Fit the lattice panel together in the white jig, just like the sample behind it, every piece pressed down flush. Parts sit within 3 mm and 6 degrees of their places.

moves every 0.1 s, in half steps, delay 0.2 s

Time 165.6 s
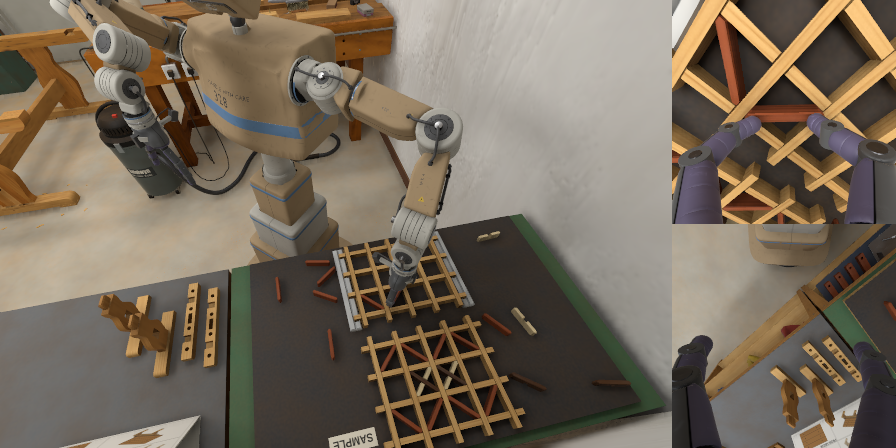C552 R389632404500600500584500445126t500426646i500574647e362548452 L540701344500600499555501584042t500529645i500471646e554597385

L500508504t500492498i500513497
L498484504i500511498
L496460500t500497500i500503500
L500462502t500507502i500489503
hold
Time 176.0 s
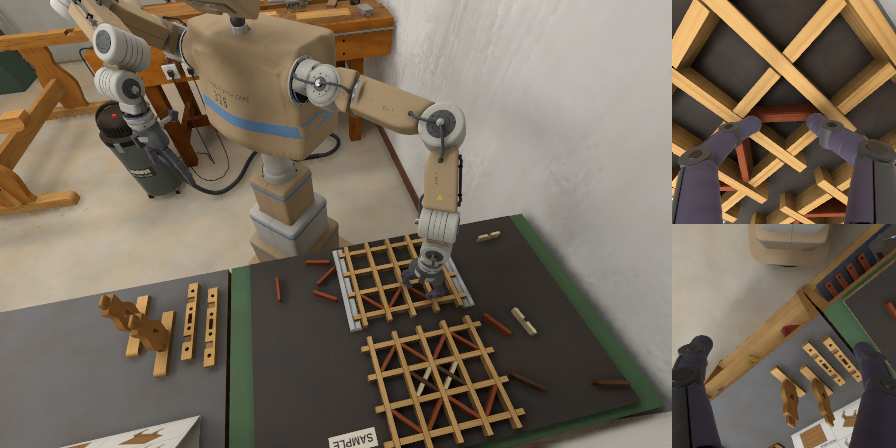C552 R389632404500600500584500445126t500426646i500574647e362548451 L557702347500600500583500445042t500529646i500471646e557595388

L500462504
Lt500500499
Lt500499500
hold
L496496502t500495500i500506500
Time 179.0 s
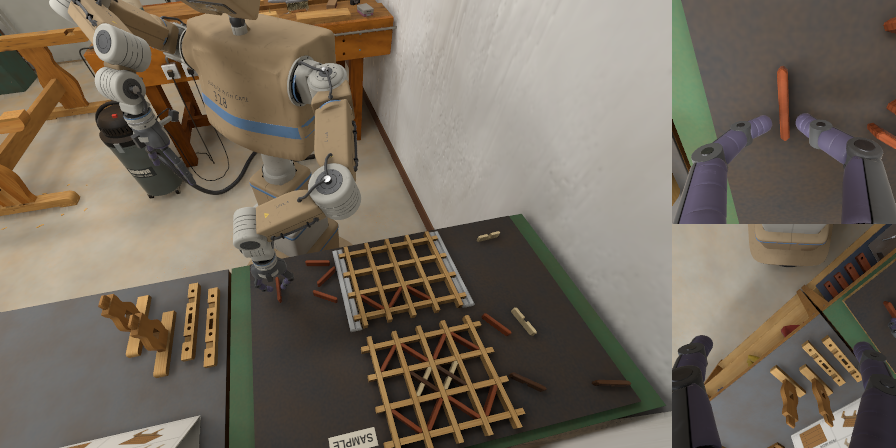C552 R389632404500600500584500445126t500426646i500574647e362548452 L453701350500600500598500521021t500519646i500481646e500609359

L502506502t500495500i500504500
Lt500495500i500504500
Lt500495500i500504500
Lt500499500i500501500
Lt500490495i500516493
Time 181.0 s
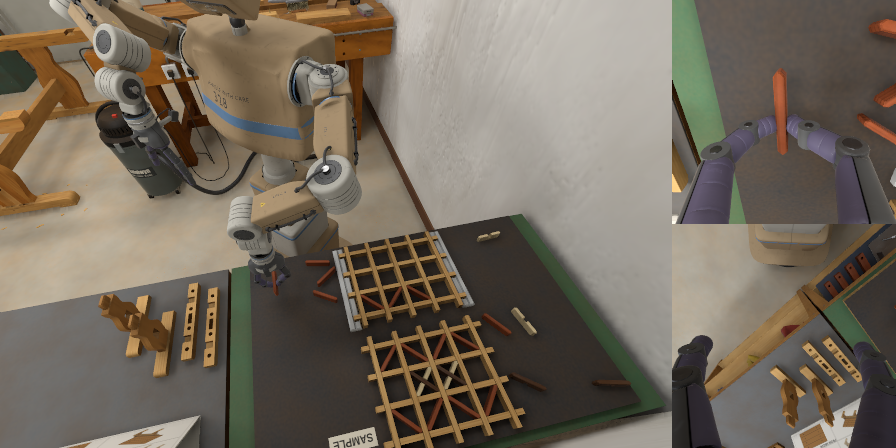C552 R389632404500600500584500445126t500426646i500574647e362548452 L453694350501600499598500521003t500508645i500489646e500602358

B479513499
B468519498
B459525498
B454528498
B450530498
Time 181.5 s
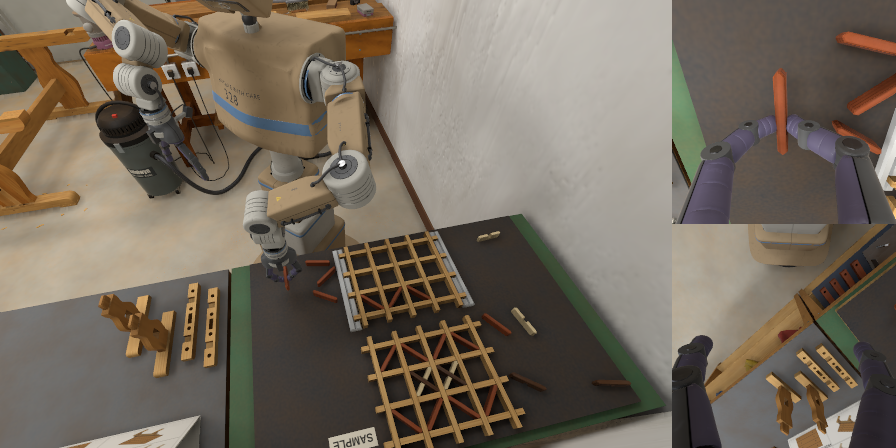C552 R400632409500600500584500445126t500426646i500574647e371548456 L463694356501600499598499521003t500508645i500489646e509602362

B449530498
B452529498
B458526498
B466521498
B477514499
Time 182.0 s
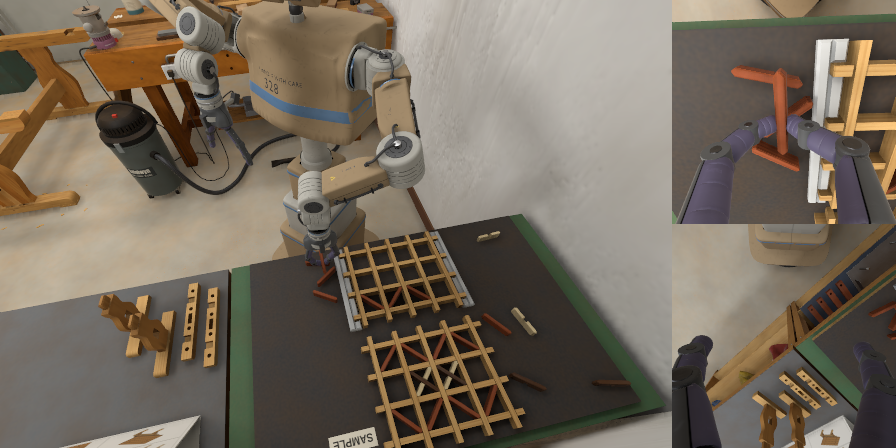C552 R429632424500600500583500444126t500426646i500574647e402548472 L492694370500600499598500520003t500508645i500489646e539602376

B487508499
hold
hold
hold
hold
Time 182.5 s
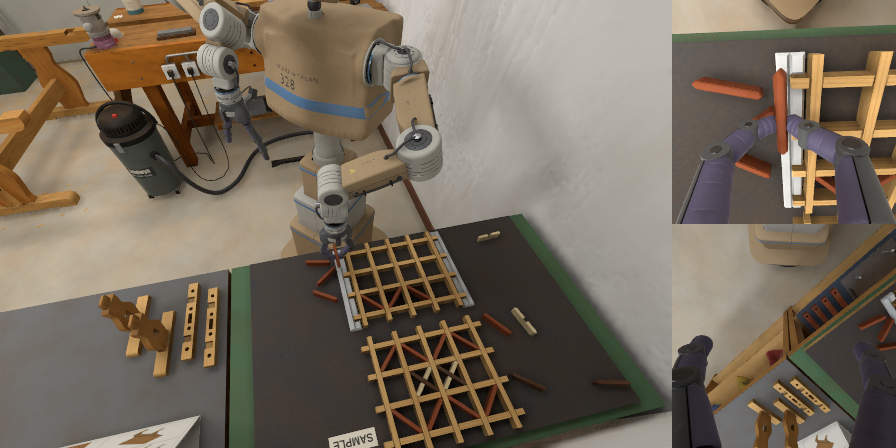C552 R435632427500600500583500444126t500426646i500574647e408548475 L498695373501600500598499520003t500508645i500489646e544602379

hold
hold
hold
L502496502500498500500
L512496505500492500500
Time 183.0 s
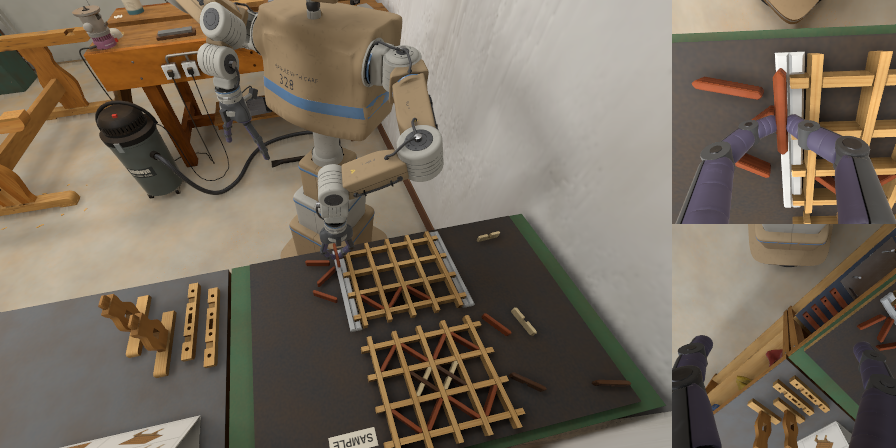C552 R435632427500600500583500444126t500426646i500574647e409548475 L498694373500600499598500520003t500508645i500489646e545602379

L528496506500482500500
L555496510500466500500
L579496512500452500500
L595496514500444500500
L599498514500442500500
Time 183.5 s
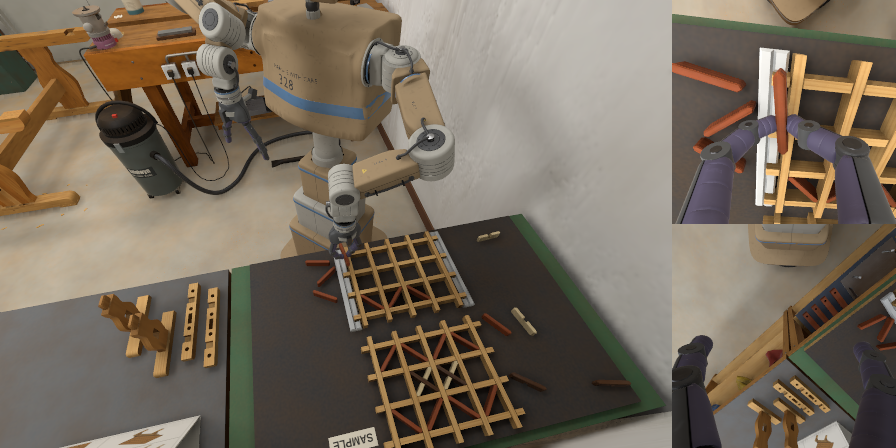C552 R435632427500600500583500444126t500426646i500574647e409548475 L509694374500600500591500543003t500508645i500489646e557602380

L597504514500442500500
L587510511500446500500
L565512509500458500500
L542512507500474500500
L520506506500488498500
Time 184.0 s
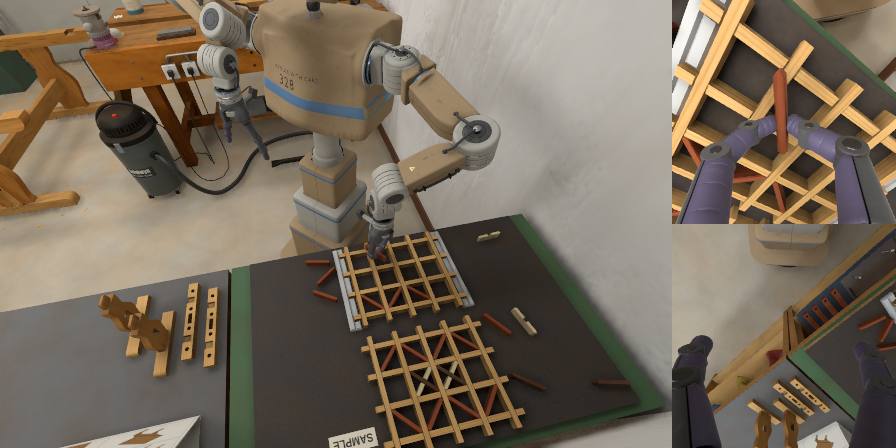C552 R435632427500600500583500444126t500426646i500574647e408548475 L533697376500600500560500580003t500508645i500489646e578602388

L506500504500496498500i500540472
hold
L498496502
L498498502498500500500
L498502504492500499500
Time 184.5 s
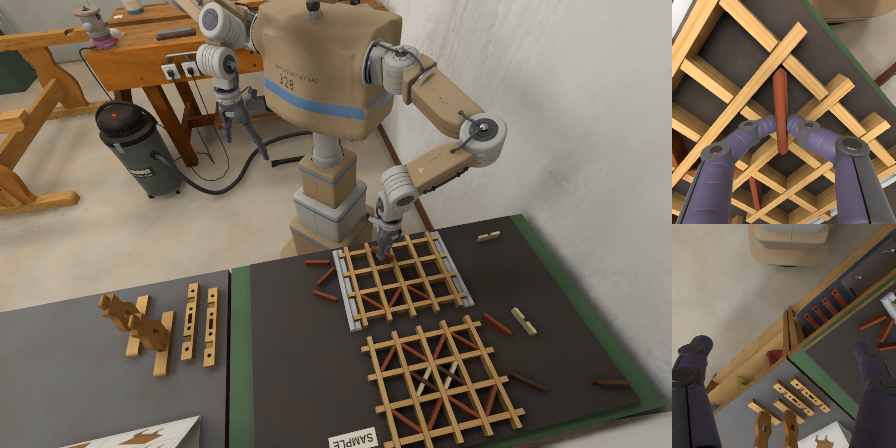C552 R435632427500600500583500444126t500426646i500574647e408548475 L535698376501600500556500583003t500508645i500489646e580603389

L499506508486500497500
L499508508488500497500
L500508506496500498500
L498506504
L496504504
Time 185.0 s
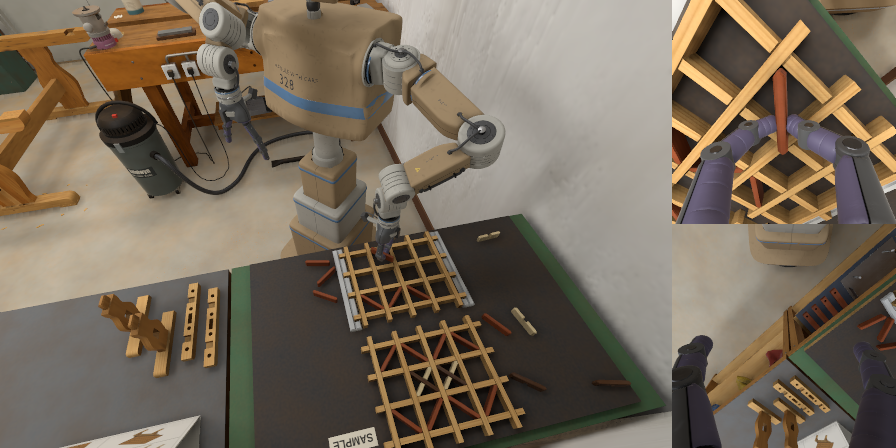C552 R435632427500600500583500444126t500426646i500574647e408548475 L535700377503600493555505583003t500508645i500489646e579604389

L498508504502500504500
L500512502505500508500
L500510502503500508500
hold
hold
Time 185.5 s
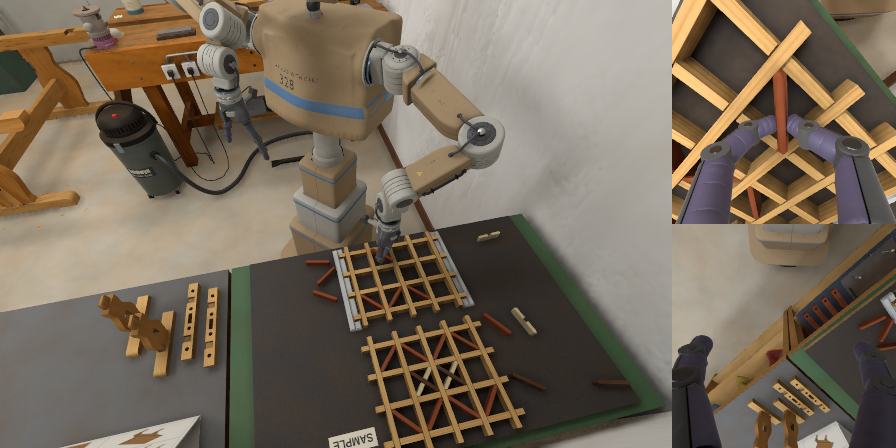C552 R435632427500600500583500444126t500426646i500574647e408548475 L535703377499600495555504583003t500508645i500489646e580605389

hold
Lt500481490i500532481
L498496502t500493497i500512495
Lt500501500i500499500
L498494502500502500500t500503500i500497500
L498480504500514500500t500504500i500495500
L498468504500530500500t500519500i500483500
L498470504500554498500t500520500i500485500e498480496
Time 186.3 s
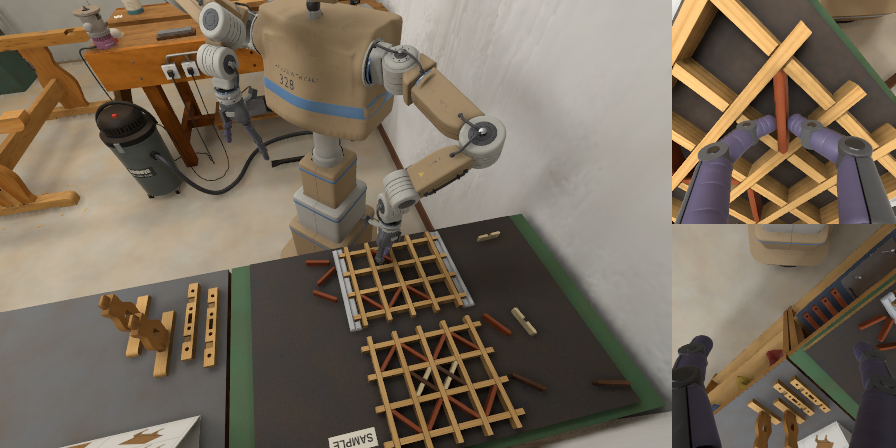C552 R435632427500600500583500444126t500426646i500574647e408548475 L535702377499600496557505582009t500511645i500486646e581605390

L498478504500574496500t500514500i500489500e491486493
L496488504500586494500t500504500
L496494504500592494500t500500501
L496498504502592496500
L496498504502594496500
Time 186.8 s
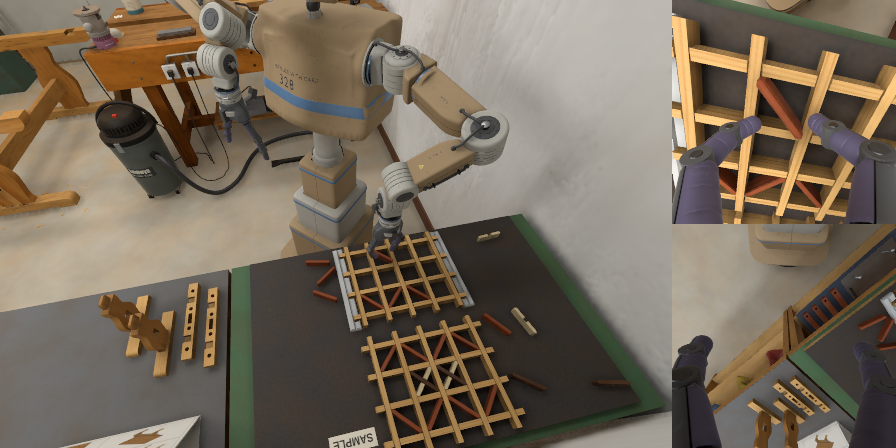C552 R435632427500600500583500444126t500426646i500574647e408548475 L534697377499600497596502527042t500530646i500471646e580602389

L496496506502592498500
L496496506502586498500
L498500504500566498500
L498506502500542498500e489498493
L498514502500520500500
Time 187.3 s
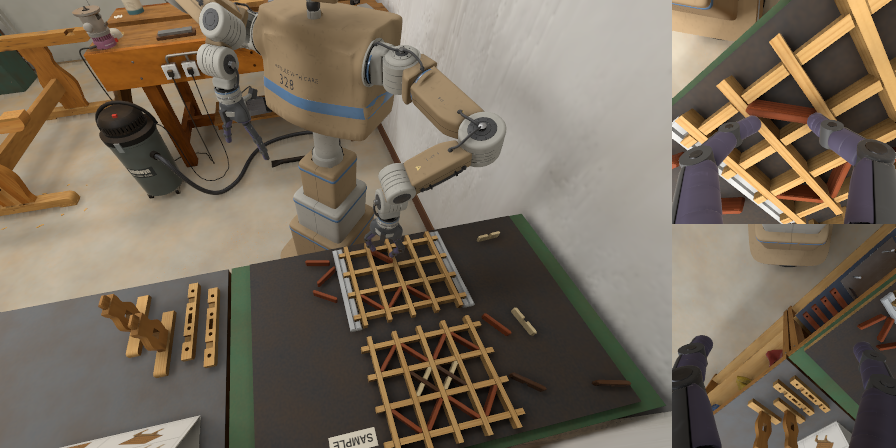C552 R435632427500600500583500444126t500426646i500574647e408548475 L533698378500600500588500452042t500530646i500471646e579602388

L500520502
L502526504
L502530502i500500501
L500522502
L500508502
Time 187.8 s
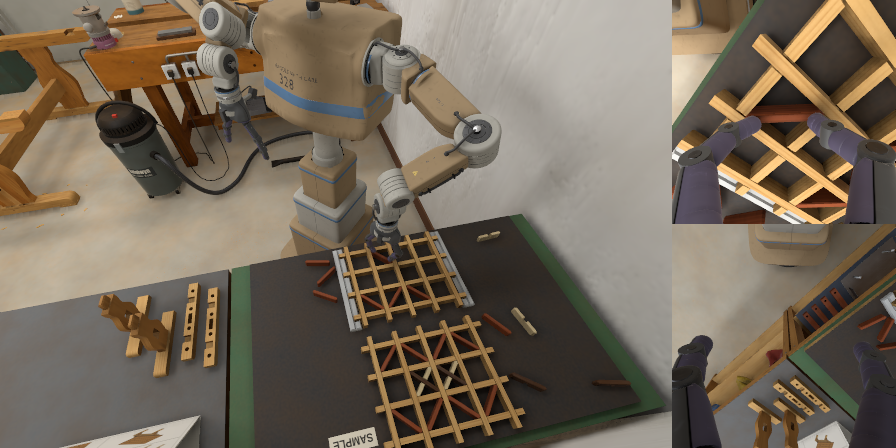C552 R435632427500600500583500444126t500426646i500574647e409548475 L533702378500600500583500444042t500530646i500471646e577603387

L500484504t500498500i500503501
L502464502t500494499i500508499
L500466504t500501500i500499500
L500482506t500502500i500497500
Lt500503501
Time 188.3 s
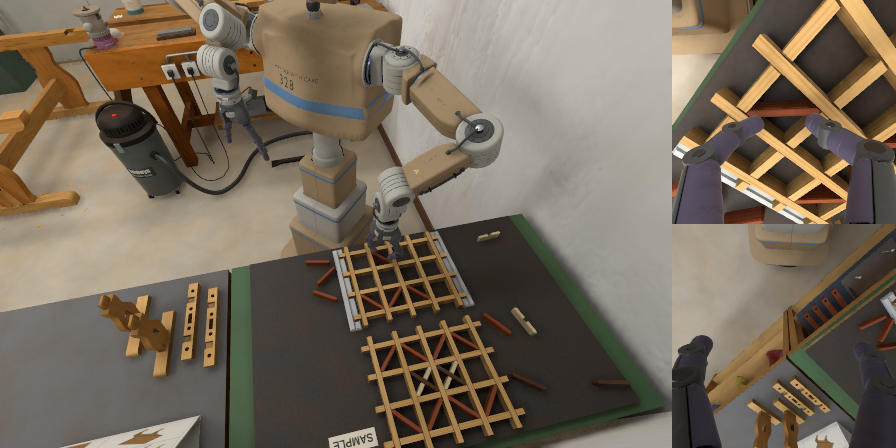C552 R435632426500600500583500444126t500426646i500574647e409548475 L533698377500600500583500445034t500526645i500475646e578601388

hold
L496496500t500495500i500505500
L484492497500502500500t500497499i500504499
L467486491500504500500t500487496i500519495
L435488483500508500500t500496500i500504500
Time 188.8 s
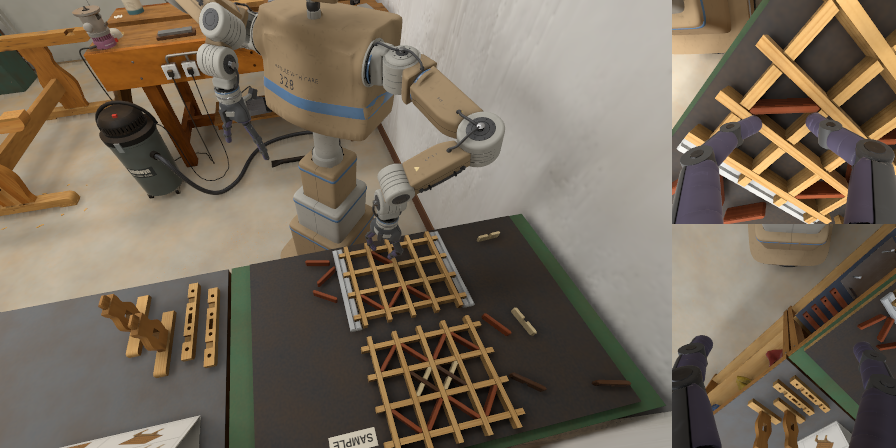C552 R435632427500600500583500444126t500426646i500574647e408548475 L532697377500600500583500444035t500526646i500474646e577601387

L410494475500510500500t500498501i500502501
L390498467500512498500t500501502e388502465
L382498465500512500500t500490497i500515495
L384508465498512500500t500498500i500501501
L400518472498510500500t500492498i500511497
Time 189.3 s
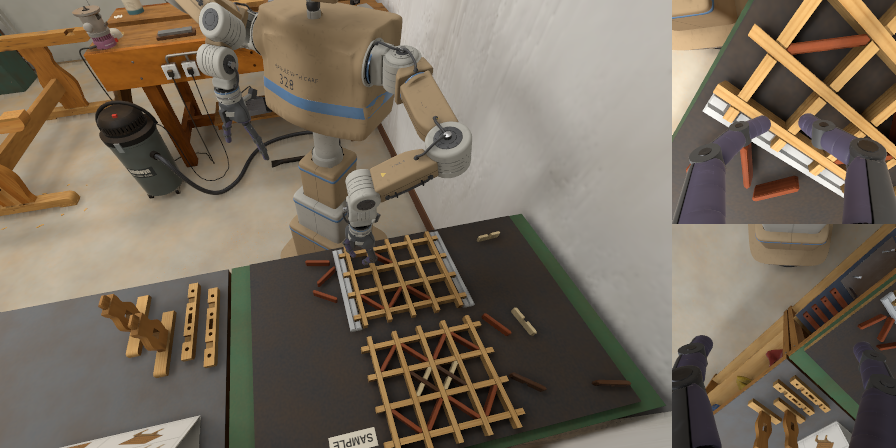C552 R435632427500600500583500444126t500426646i500574647e408548475 L508696369500600501577500437020t500519645i500483645e553602379

L427518480498508500500t500504502i500493503
L453514488498506502500
L478508496
hold
hold
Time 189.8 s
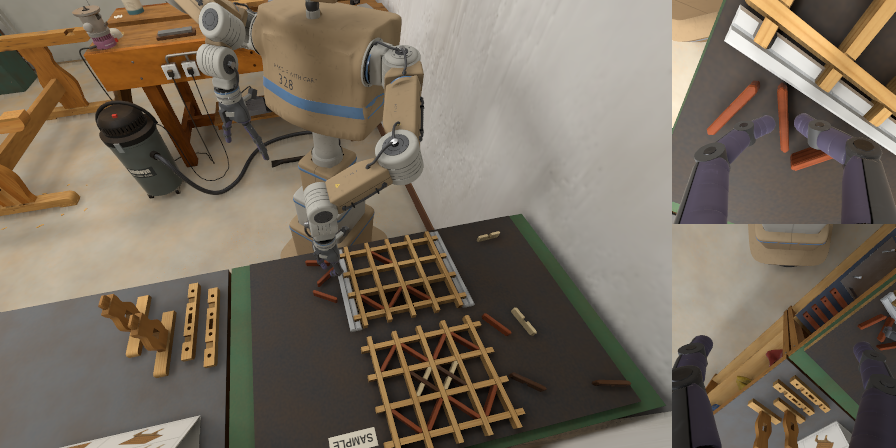C552 R435632427500600500583500444126t500426646i500574647e409548475 L490701364500600500573500432019t500519646i500483646e535605380

hold
hold
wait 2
L502496504
hold
hold
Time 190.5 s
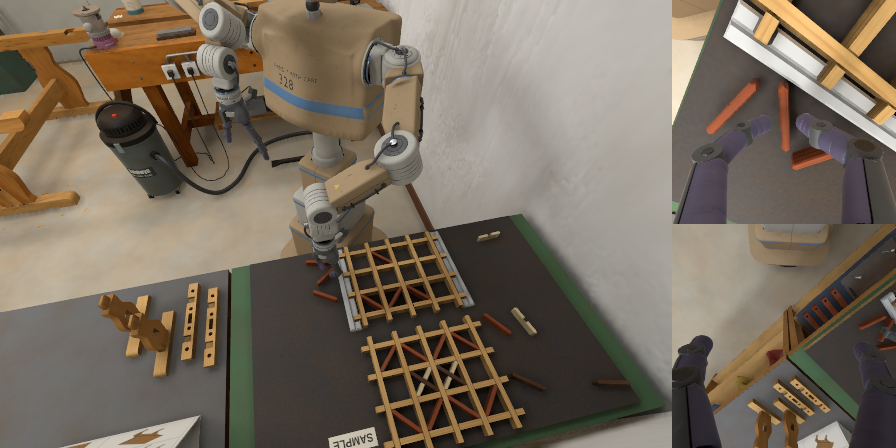C552 R435632427500600500583500444126t500426646i500574647e409548475 L490701364500600500573500432022t500519646i500481647e535606380

hold
L500516502t500495500i500505500
L502532502500500498500
L502526502t500495500i500505500
Lt500495500i500505500
Lt500495500i500505500
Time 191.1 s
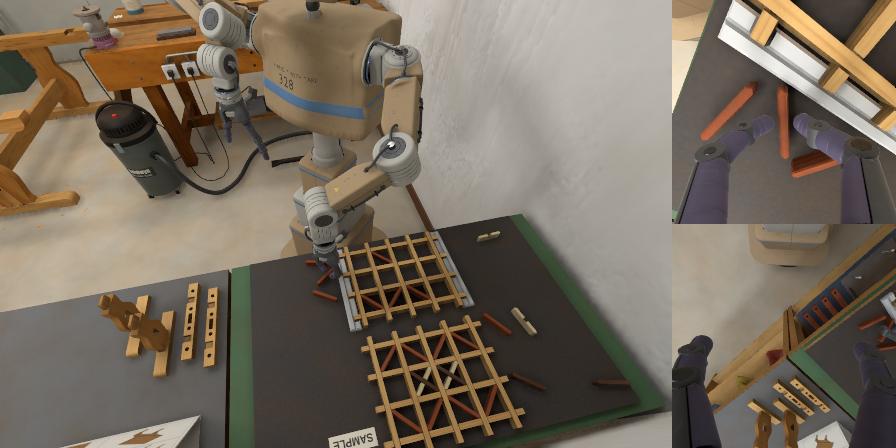C552 R435632427500600500583500444126t500426646i500574647e409548475 L491706364501600500573499432014t500515646i500485647e533608381

Lt500495500i500505500
L500496504t500495498i500508497
L500494504t500485492i500524487
L500488504t500475485i500537475
L500476502t500472482i500540471
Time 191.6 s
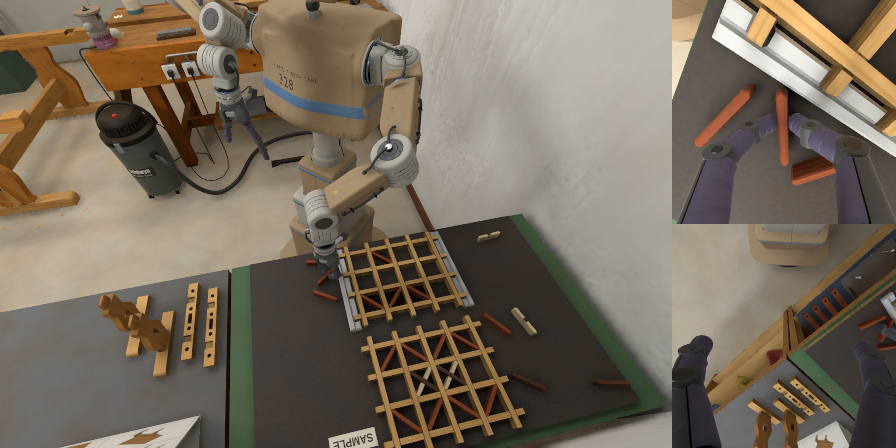C552 R435632427500600500583500444126t500426646i500574647e409548475 L491706364501600500573499432007t500511646i500488647e533608381

L500464504i500540472
L502456504
L513454509500498500500t500474484
L531458518500494500500
L558474531500490500500
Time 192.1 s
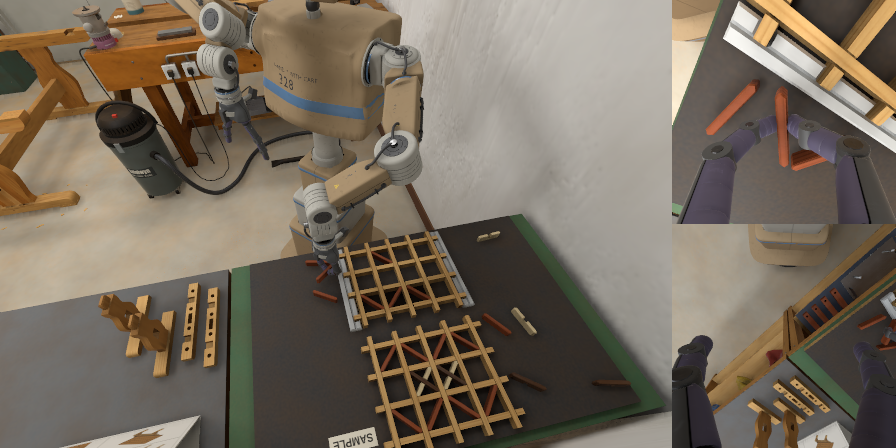C552 R435632427500600500583500444126t500426646i500574647e409548475 L491699364501600500573499432003t500509645i500489646e537604379

L581488540500486500500e582490500
L593502545502484500500
L591510545502484500500
L569514536502488498500
L540512523500494498500
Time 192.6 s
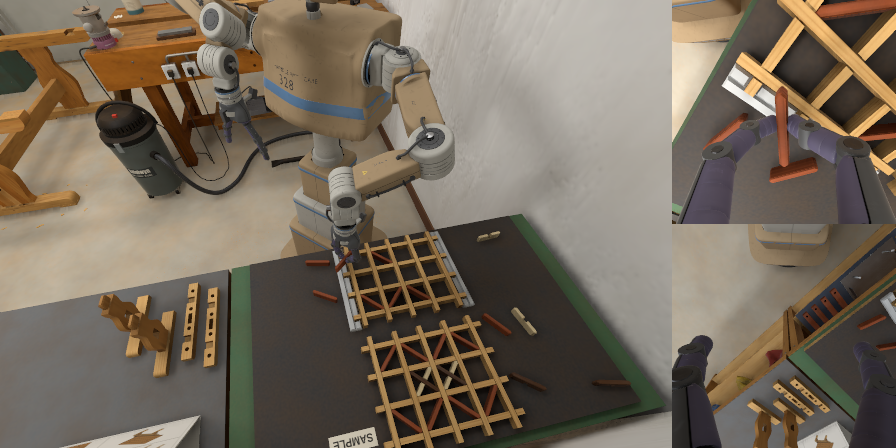C552 R435632427500600500583500444126t500426646i500574647e409548475 L510695373500600500581500441003t500509645i500489646e559602380

L517506513
L506500506
hold
hold
L502500500504498504500
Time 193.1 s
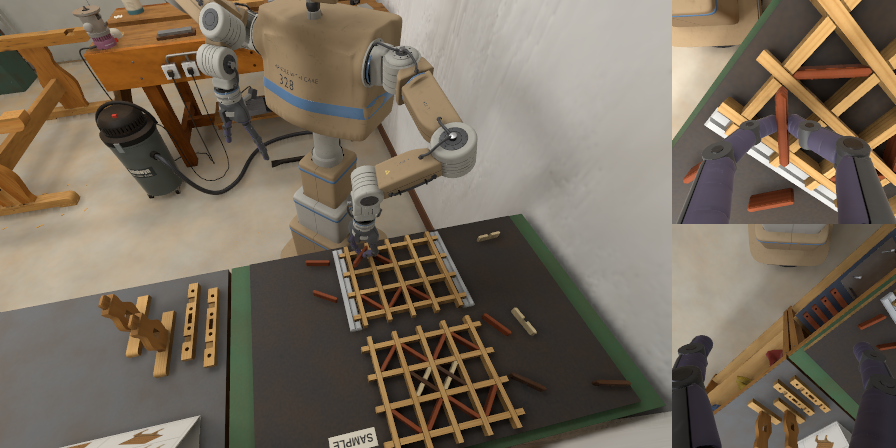C552 R435632427500600500583500444126t500426646i500574647e408548475 L518698377501600500583499444003t500509645i500489646e564603382

L502504498507498509500
L500504498510500505500
L498502498512500497500
L496504500510500495500
L496506502
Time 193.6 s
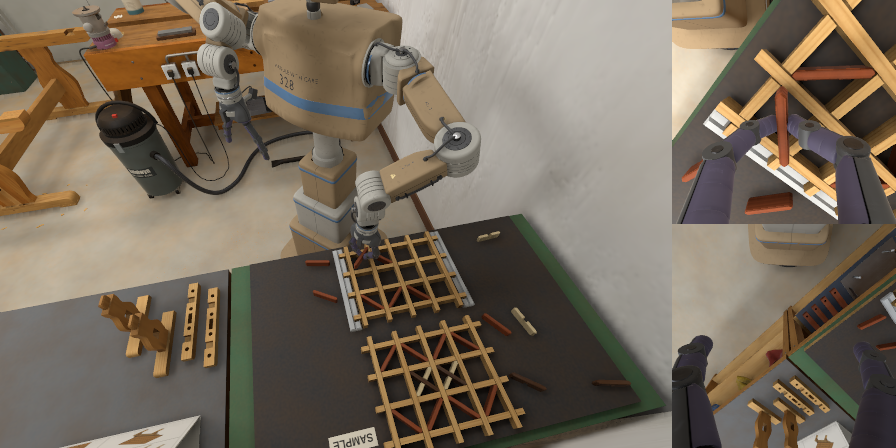C552 R435632427500600500583500444126t500426646i500574647e409548475 L518699376498600507583505445003t500509645i500489646e564604382

L500506502
L500504500498500500500
L500508502494500504500
L500512504490500505500
L500510504
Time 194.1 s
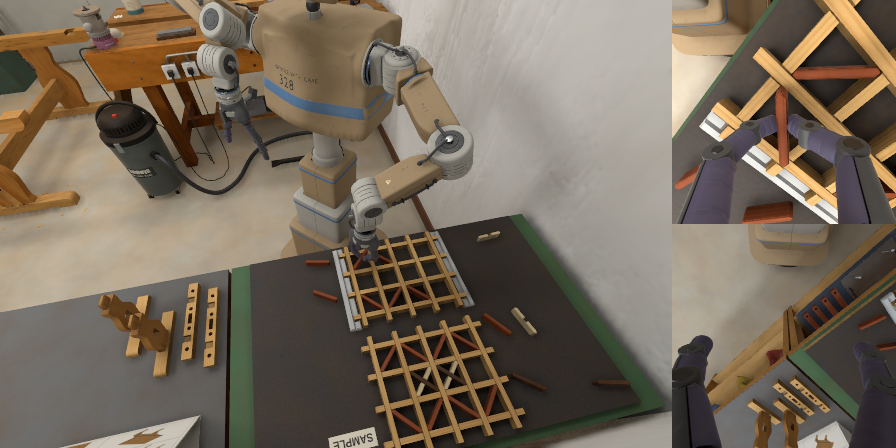C552 R435632427500600500583500444126t500426646i500574647e409548475 L518701375500600508583505445003t500509645i500489646e562605382

hold
hold
hold
L500500502t500480489i500533480
L500498502t500493497i500512495
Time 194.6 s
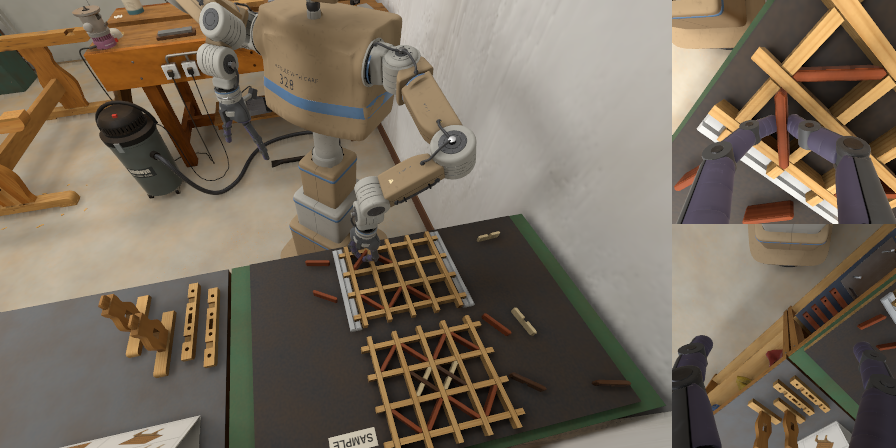C552 R435632427500600500583500444126t500426646i500574647e409548475 L518703376497600505583505445003t500509644i500489646e564606382

L500498502t500501500i500499500
L500494502500502500500t500503500i500497500
L500482502500512500500t500505500i500496500
L498468502498528500500t500519501i500484500
L498466502496554502500i500482500
L496476502496576502500t500512501i500488500
L496486502496588502500t500504500e490484495
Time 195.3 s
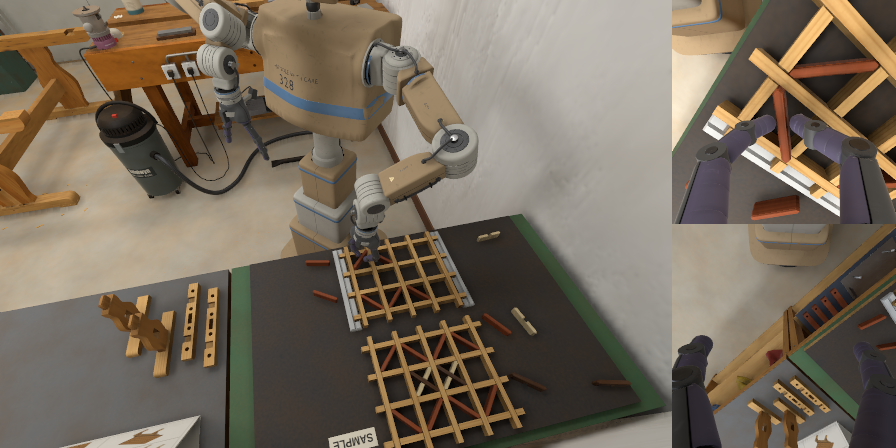C552 R435632427500600500583500444126t500426646i500574647e409548475 L518700375498600504577505437018t500517645i500482647e565604382

L496494500496592500500e486488495
R500498504 L496496500496592500500i500501500
L496498500496594500500
L496496500496592500500e486490495
L498496500496586500500
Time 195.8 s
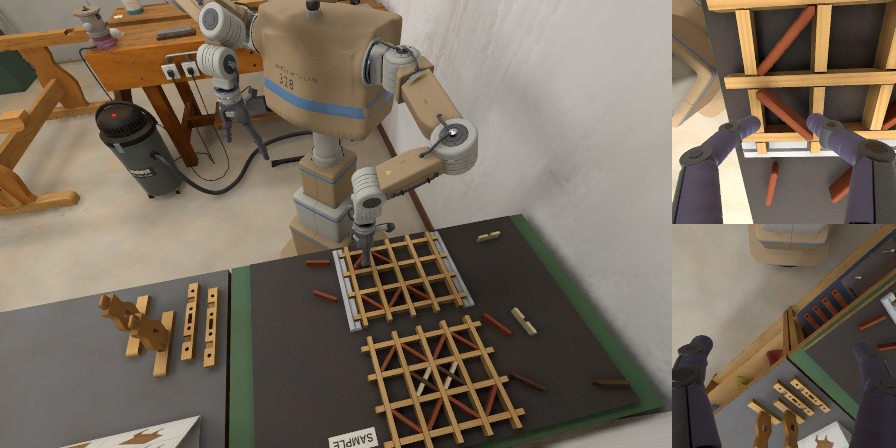C552 R435632427500600500583500444126t500426646i500574647e408548475 L517697375499600502502502400042t500529646i500471647e563600381

L498500502496564500500
L498506502498542500500
L500512504500522500500
L500516504
L500518504
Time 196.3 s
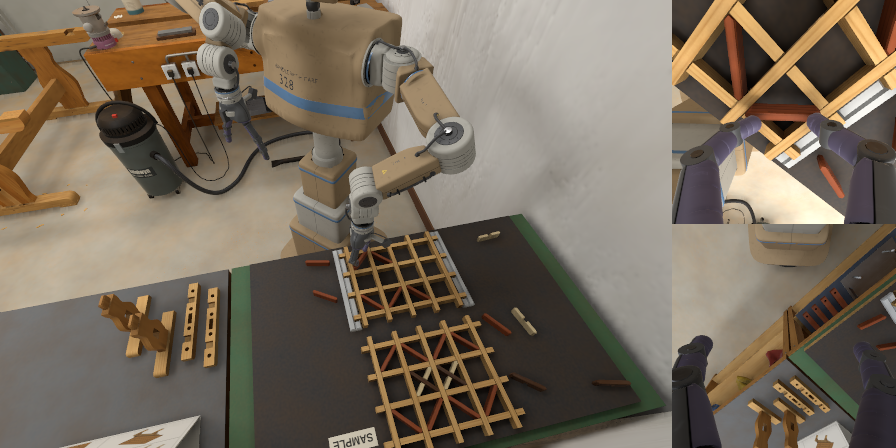C552 R435632427500600500583500444126t500426646i500574647e409548475 L516698374500600500447500415042t500529646i500471647e561599381

L500522504
L500526504i500499501
L500526504
L500518504
L502508504t500501501
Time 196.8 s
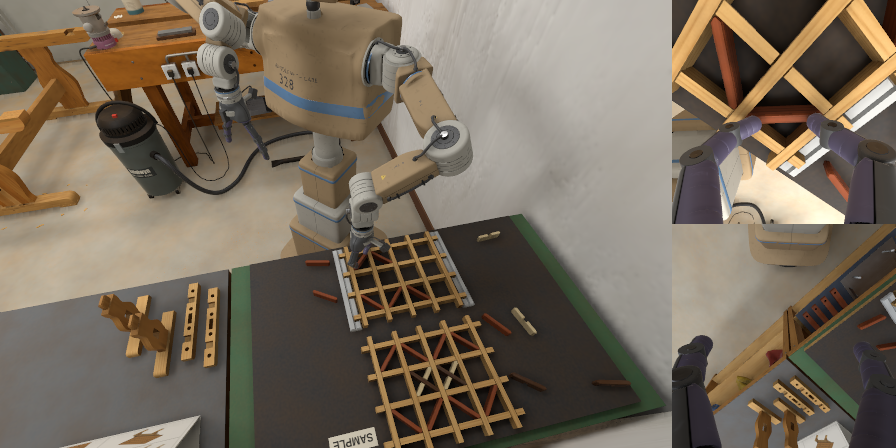C552 R435632427500600500583500444126t500426646i500574647e409548475 L516702374500600500444500417041t500529646i500471646e560602381

L500486504t500499500i500503500
L500464504t500495499i500508499
L500464504t500501500i500499500
Lt500502501i500498501
Lt500503501i500496501
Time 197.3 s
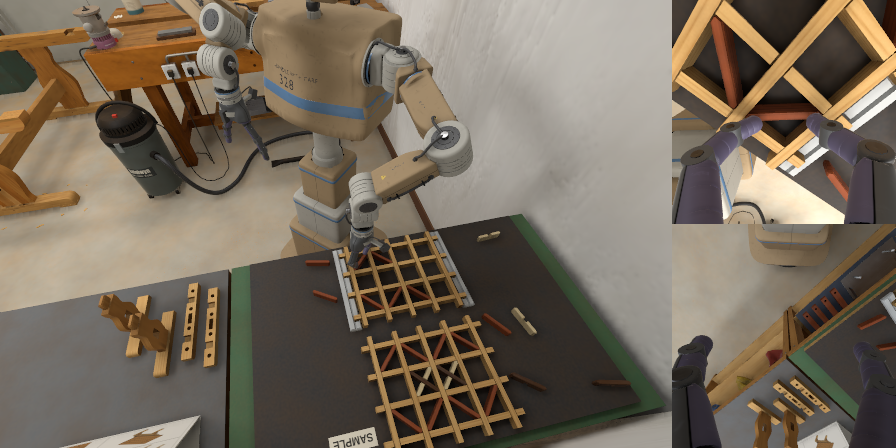C552 R435632426500600500583500444126t500426646i500574647e409548475 L516699374500600500445500417035t500527645i500475646e561600381

hold
L498496502500498500500t500495500i500505500
L484490503500492500500
L464486503500482500500t500495500i500505500
L430490502498466500500t500495500i500505500e429496486
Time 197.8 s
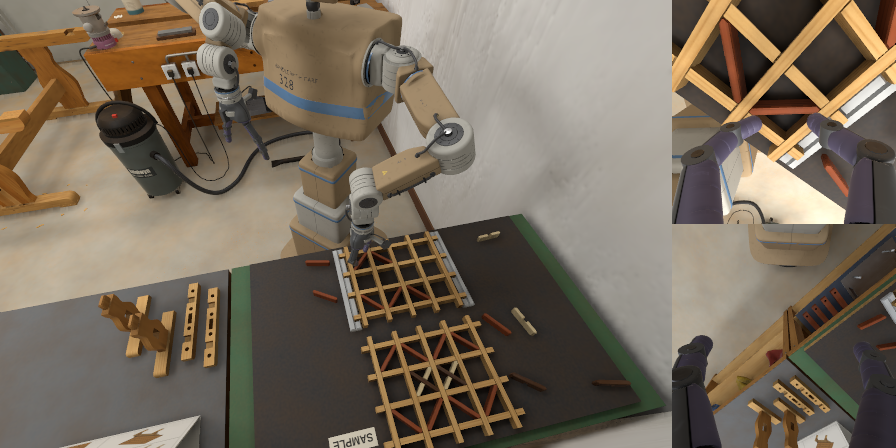C552 R435632427500600500583500444126t500426646i500574647e409548475 L516698374500600501446500416037t500527646i500474647e560600381

L400496502498452498500t500497500i500502500e403508488
L387508503500446498500t500492498i500512497e388518495
L389518505500446500500t500498500i500503500e391528505
L419518504498460500500t500492497i500512496
L450514504498474502500t500501501i500497501
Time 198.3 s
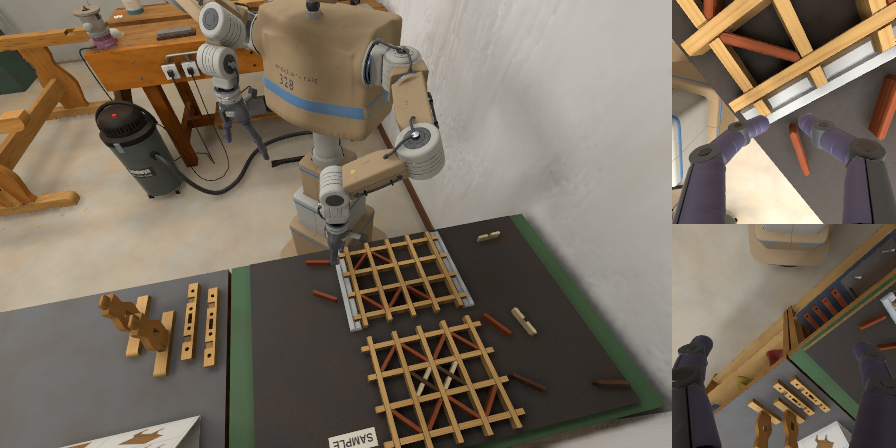C552 R435632427500600500583500444126t500426646i500574647e409548475 L496697374501600500476501403024t500521646i500480646e542601379

L478508502500488502500t500502501
L492500501
Li500497501
L500496502498500500500
hold
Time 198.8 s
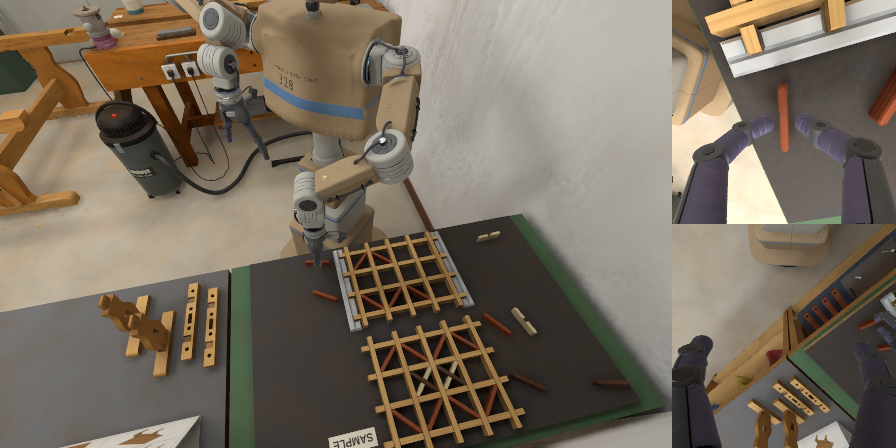C552 R435632427500600500583500444126t500426646i500574647e409548475 L484701375500600501497501400021t500519646i500482646e530605381

hold
L502516504t500495500i500504500
L504534504
L502526504t500495500i500505500
L500506504500500502500t500495500i500505500
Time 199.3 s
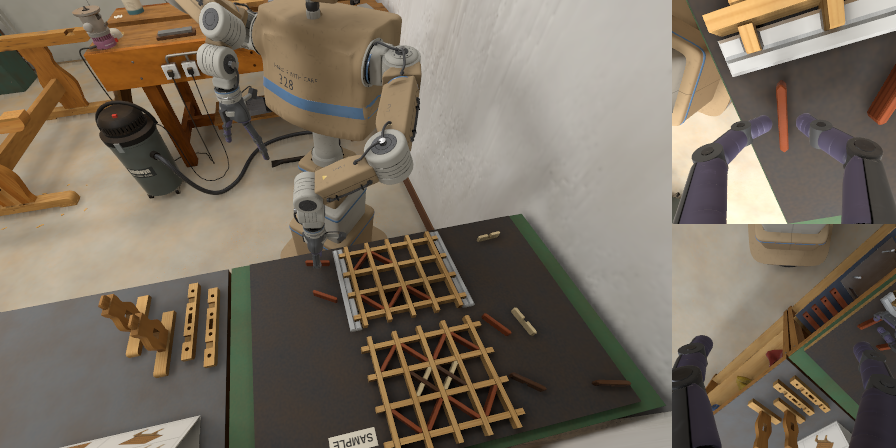C552 R435632427500600500583500444126t500426646i500574647e409548475 L484704375501600500497500400018t500517646i500483646e529608381

Lt500495500i500505500
Lt500495500i500505500
Lt500499499i500501499
Lt500489495i500517492
L500488502t500478488i500532481
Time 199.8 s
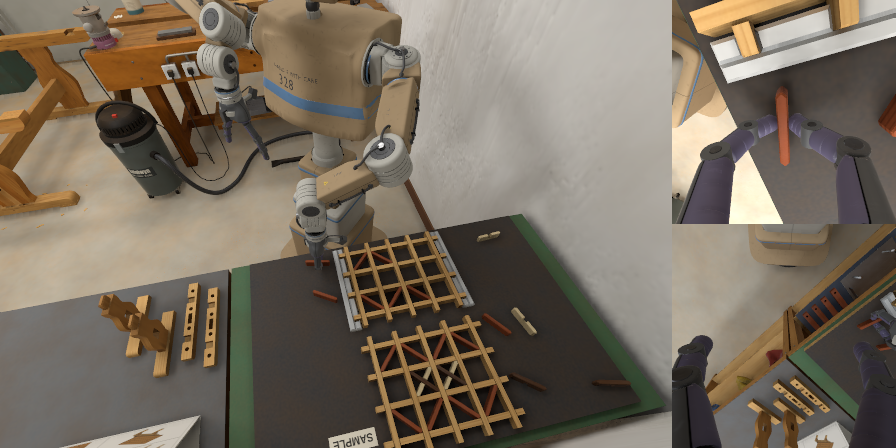C552 R435632427500600500583500444126t500426646i500574647e409548475 L484706375500600500497500400007t500511646i500487647e529608381

L500476502t500472482i500540472
L500464502
L504456504500498500500t500473483
L516454505500492498500i500540473
L531458508500484498500
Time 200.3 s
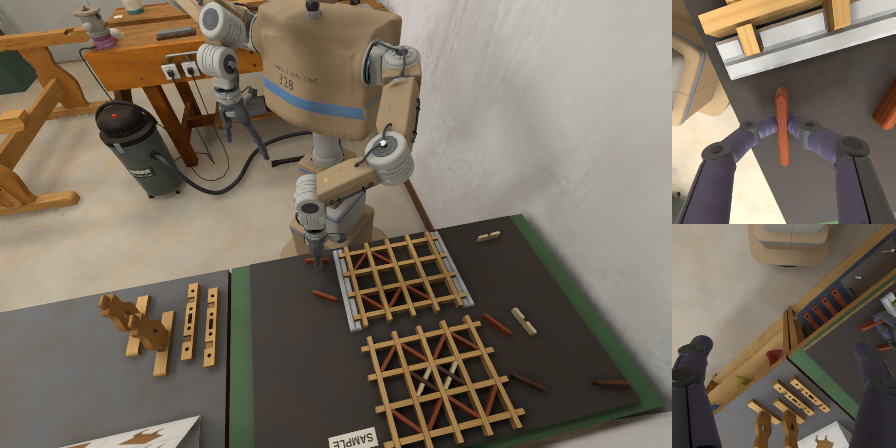C552 R435632427500600500583500444126t500426646i500574647e409548475 L484701374500600500497500400003t500509645i500489646e531605380

L561472511500472500500
L589488515500462500500
L609496517502454500500
L617500519502452500500
L623498520500450500500e613492523
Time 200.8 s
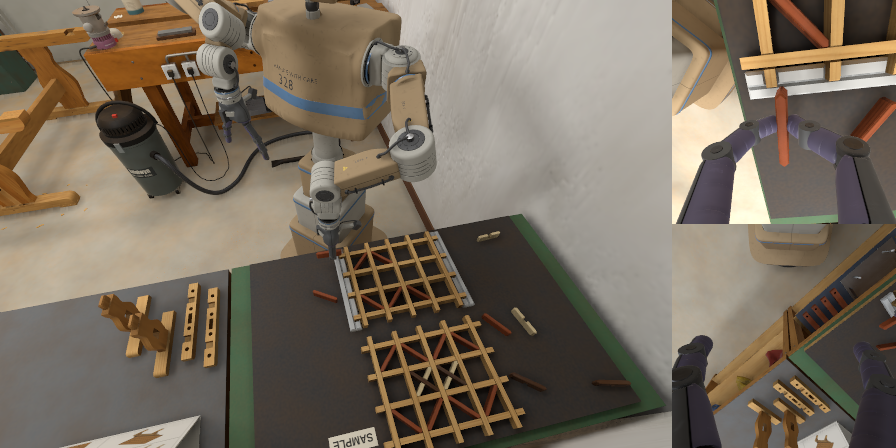C552 R435632427500600500583500444126t500426646i500574647e409548475 L497694376500600499517500401003t500509645i500489646e545602379

L619496519500452498500
L621496520502450498500
L617500519502452500500
L613506519500454500500
L601510518500456498500
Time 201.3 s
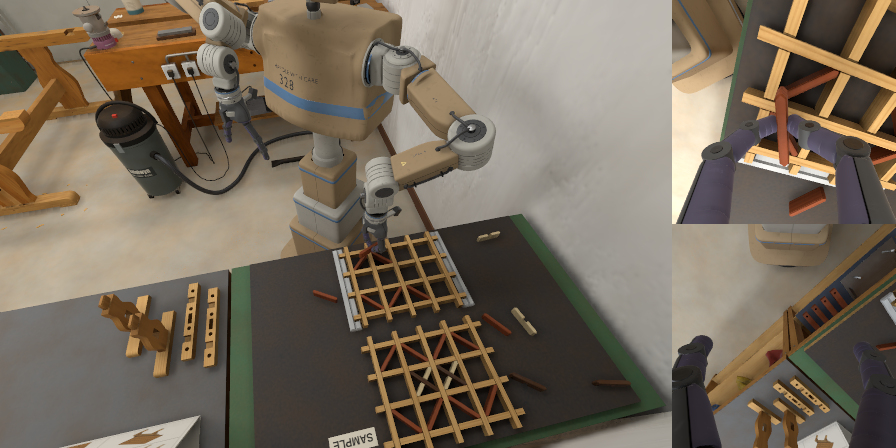C552 R435632427500600500583500444126t500426646i500574647e408548475 L528694380500600500559500419003t500509645i500489646e576601386

L575512514500466498500
L546512508500478498500
L522506504500488498500
L506500502500496500500
hold
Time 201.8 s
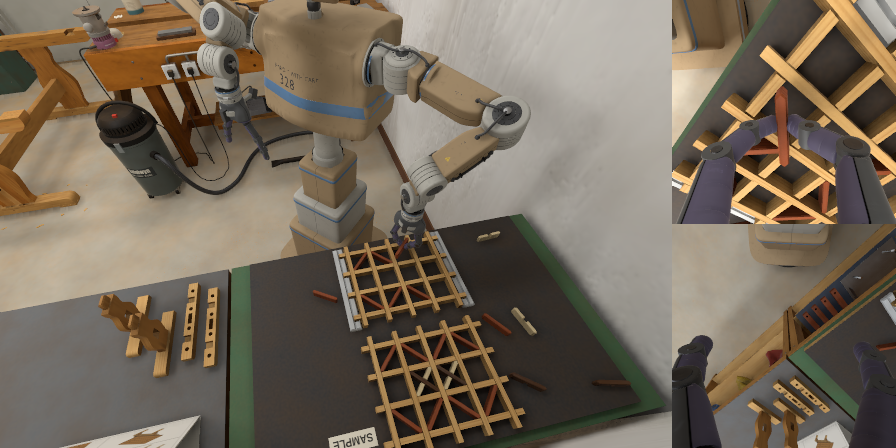C552 R435632427500600500583500444126t500426646i500574647e408548475 L552698383500600500583500444003t500509645i500489646e594599399

hold
L498500500506502500500
L498504498512502501500
L498508498510500501500
L498508500504500500500
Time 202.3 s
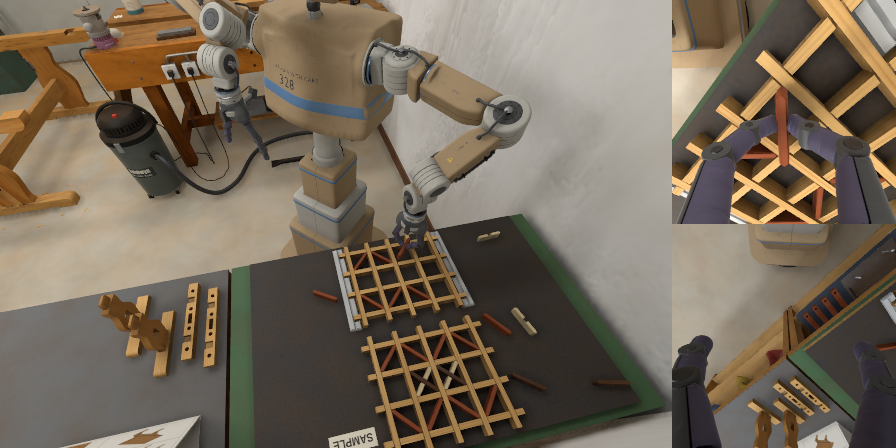C552 R435632427500600500583500444126t500426646i500574647e408548475 L552699383500600503583502444003t500509645i500489646e593599398

L498506500
L498504500
L498508502494500504500
L500512504489500507500
L500508504
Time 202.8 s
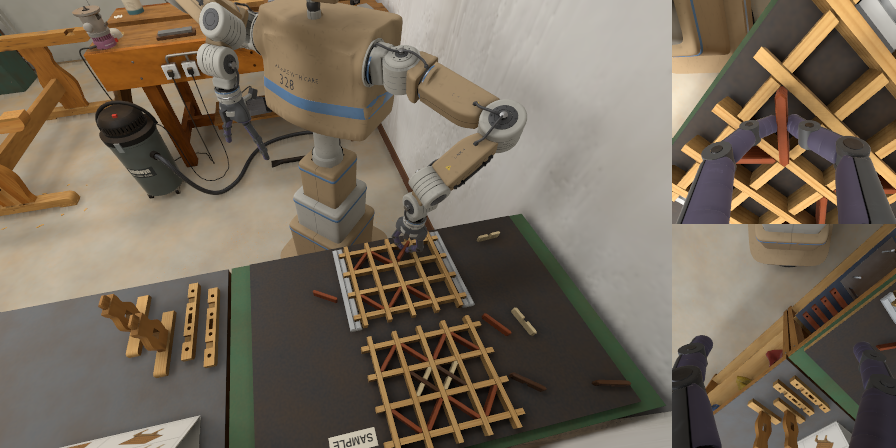C552 R435632427500600500583500444126t500426646i500574647e408548475 L552701382500600507583504444003t500509645i500489646e592600397

hold
L498500502
Lt500474485i500540472
Lt500480489i500532481
L498498502t500493497i500512495
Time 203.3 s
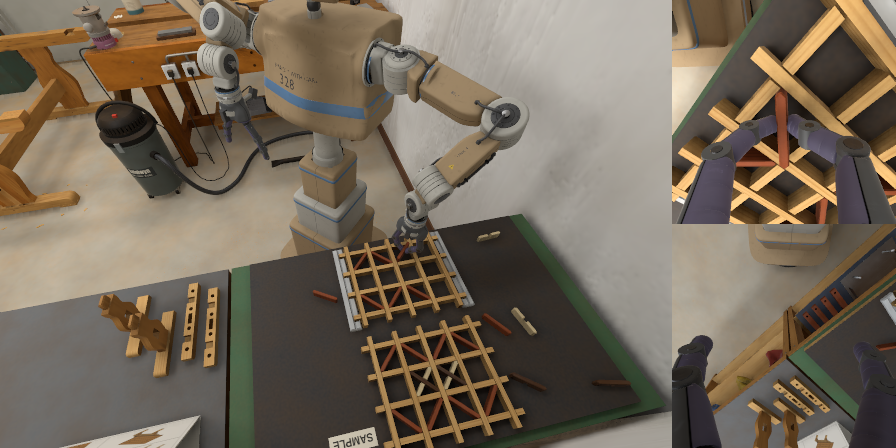C552 R435632427500600500583500444126t500426646i500574647e409548475 L552703383496600502583504444003t500509645i500489646e594600399

Lt500501500i500499500
L500498502t500503500i500497500
L500494502500502500500t500504500i500495500
L500480504498514500500t500518500i500483500
L498466504498530500500t500518500i500483500
L496468502496554500500t500513500i500488500
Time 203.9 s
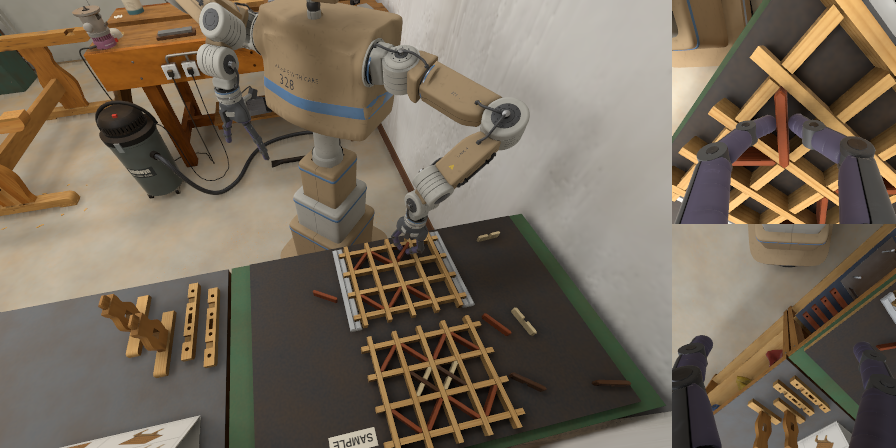C552 R435632427500600500583500444126t500426646i500574647e408548475 L552701383496600502580504441018t500517645i500482646e594600399

L496476500496574500500i500496500
L496486498496586498500t500501501
L496494500496594498500
L496498502496594498500
L496496500496592498500
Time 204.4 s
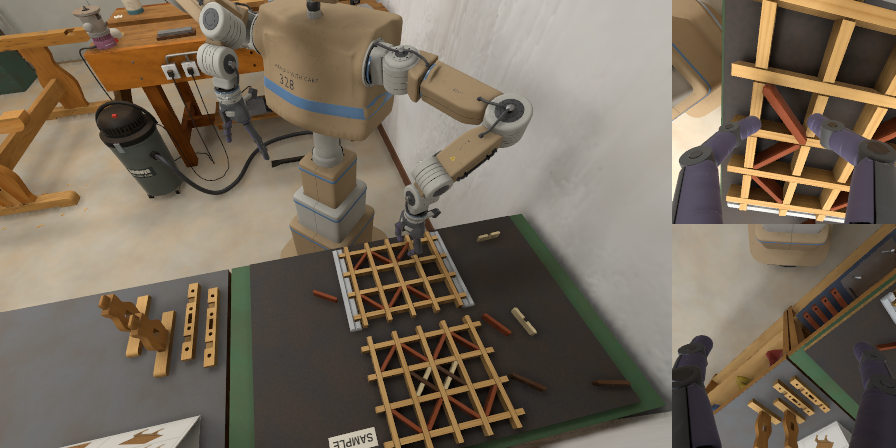C552 R435632427500600500583500444126t500426646i500574647e408548475 L551697382498600501534502406042t500530646i500471646e595599400

L496496500498590498500
L496498500498584498500e491496489
L498502500498566498500
L498504500498544498500
L500510504500520500500
